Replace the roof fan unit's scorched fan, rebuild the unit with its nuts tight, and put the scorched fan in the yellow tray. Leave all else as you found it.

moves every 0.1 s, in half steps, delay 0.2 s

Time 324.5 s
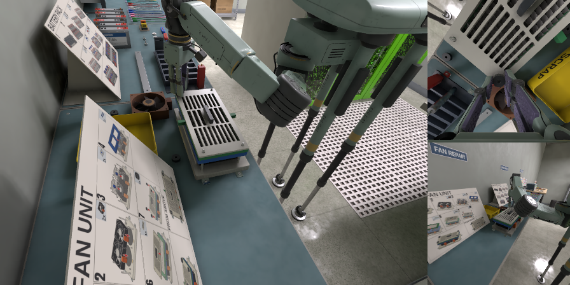C544 R482598411500600500453500412023e548569359

R498500501500400500509
R500500500500376500500
R502500499501374502500
R501500497501372502500
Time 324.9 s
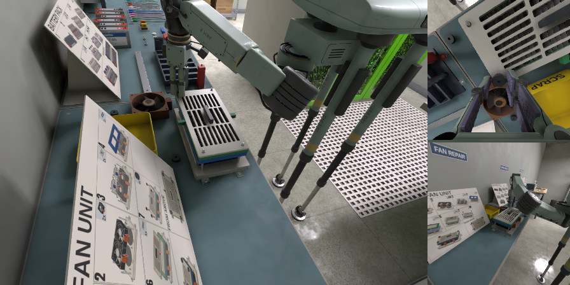C544 R482598411500600500506500400032e552562360

R500498500502372499500e518466511
R500498500502376499500e503492503
R500500500500376500500e498500501
R500502500500372500500e500500500
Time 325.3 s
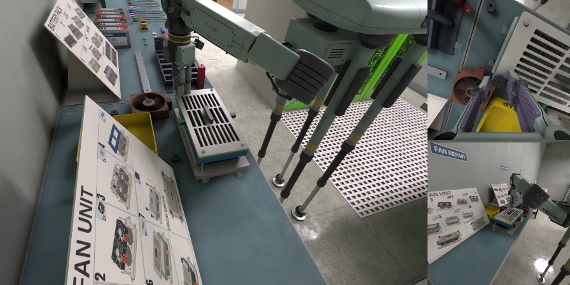C544 R482598411500600500581500442032e556555362

R500500500500374500500e497504499
R500500500500372500500e497504499
R500500500500372500500e500498500
R500500500500372500500e500500500
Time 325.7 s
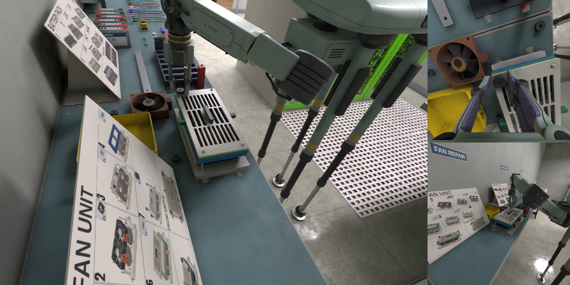C544 R482598411500600500596500527032e556556362

R500500500500372500500e503496501
R500500500500372500500e503494503
R500500500500370500500e500500500
R500500500500374500500e499504498
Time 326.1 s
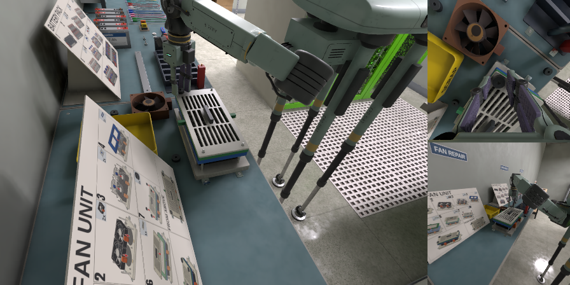C544 R482598411500600500539500592032e556555362

R500500500500374500500e500498500
R500500500500372500500e500500500
R500500500500374500500e497504499
R500500500500376500500e500500500
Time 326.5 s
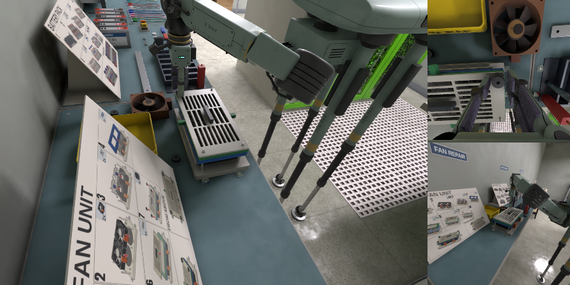C544 R482598411500600500452500588032e556555362

R500500500500372500500e500500500
R500500500500372500500e499504498
R500500500500372500500e503492503
R500500500500372500500e506488504
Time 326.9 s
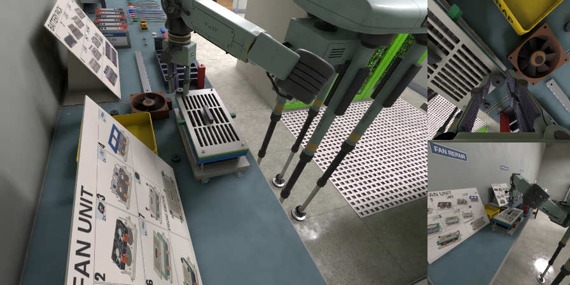C544 R482598411500600500402500519032e556556362

R500500500500382500500e509482508
R500500500502422499500
R500498500500468500500
R500500500500494500500
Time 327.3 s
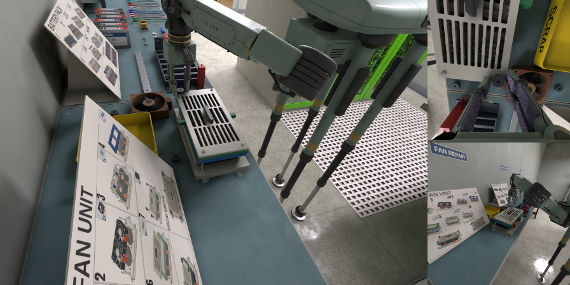C544 R482598411500600500416500446032e557552363

hold
R500500500500508500487
R500500500500550500500
R500500500500596500500e477550480
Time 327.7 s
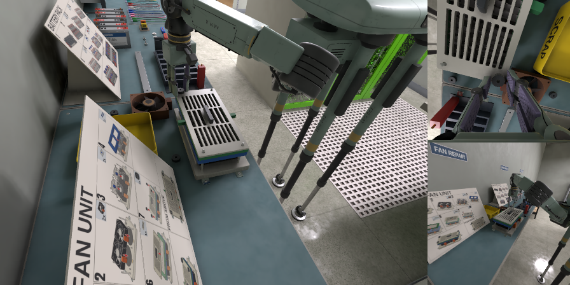C544 R482598411500600500417500445032e558552363

R500502500500622500500
R497500499500628500500
R497500499500626500500e485530492
R497500499501628502495e492518496
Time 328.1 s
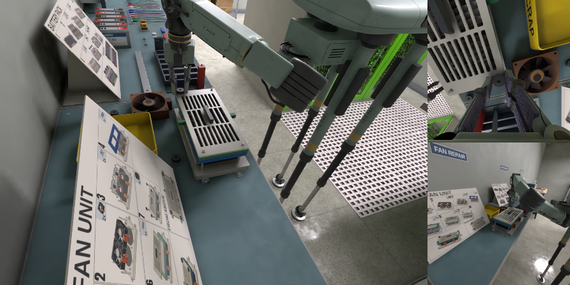C544 R483598411500600500400500505023e554560361

R497500499501626502500e497506499
R496500499501630502500e503496501
R496500499501628502500e500500500
R496500499501628502500e500500500
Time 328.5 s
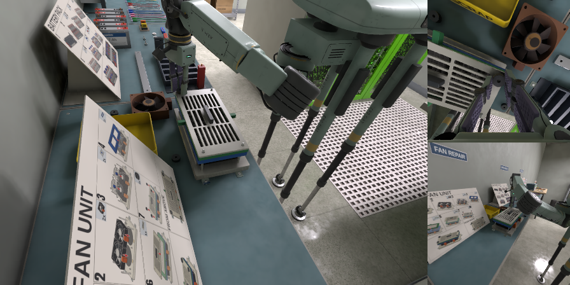C544 R483598411501600500450500587023e552564360

R494500500501628502500e502498499
R494500502501630502500e497504499
R494500502501626502500e500500500
R494500502503628501500e503496501
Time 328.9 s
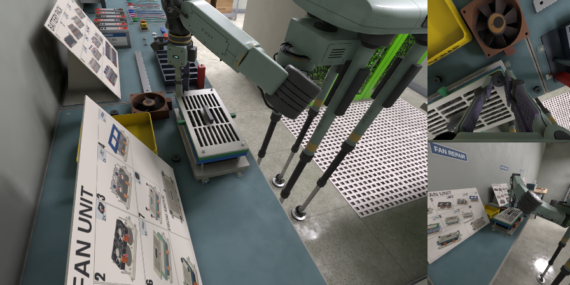C544 R483598411501600499537500593023e552564360

R495500504503628501500e500502500
R495500504503628501500e500500500
R497500503501626502500e500498500
R497500503501626502500e497504499
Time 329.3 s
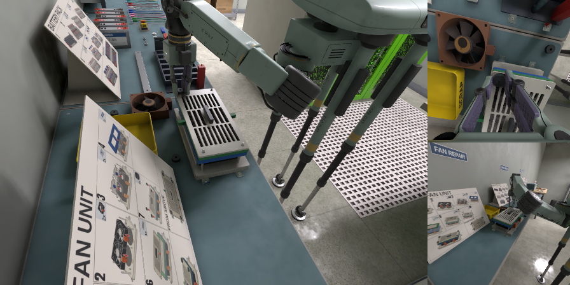C544 R483598410501600500596500529023e552564360

R497500505500628500500e498500501
R497500505502630499500e496508499
R499500504502630499500e500500500
R499500504502628499500e503494501
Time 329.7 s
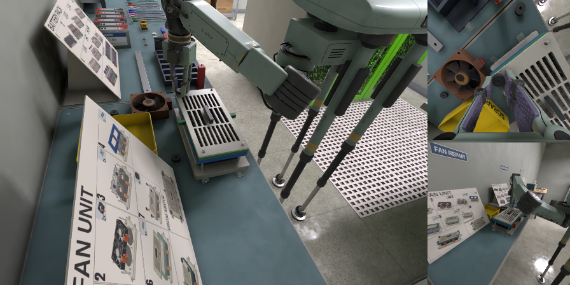C544 R482598410500600499583500445023e551564360

R499500504500626500500e499502498
R499500503500630500500e500500500
R501502502500626500500e493514498
R501502502500618500500
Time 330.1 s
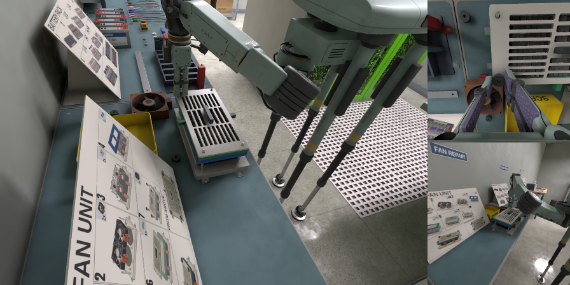C544 R482598411500600500508500400023e551564360

R501502502500576500500
R500500500500530500500
R500500500500506500500
hold
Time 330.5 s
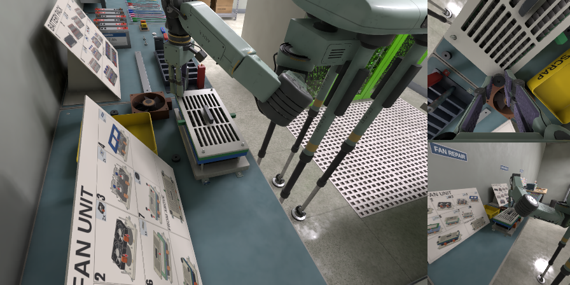C544 R482598411500600500454500411023e549569359

hold
R500500500500500500519
hold
hold
hold
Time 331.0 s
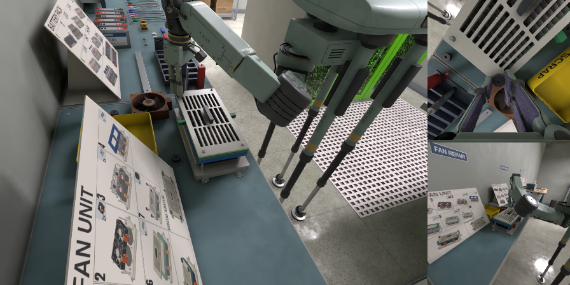C544 R482598411500600500453500412025e549569359

hold
hold
R500498500500496500500
R498482501500482500500
